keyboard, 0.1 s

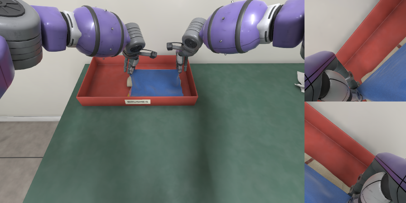R 129 423 492, 4 99 -14, -1 14 99, 0, tips 14 43 125, 22 48 125, 8 51 126, -13 47 122. L -102 432 490, -27 95 -14, 0 -14 -99, 0, tips 16 -47 124, 23 -54 127, 5 -42 123, -13 -47 122. Base. Head 0 54. Camera 549, 0 81 59, 100 0 0

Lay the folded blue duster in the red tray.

R> f2 s1 L> a1 f2 s1
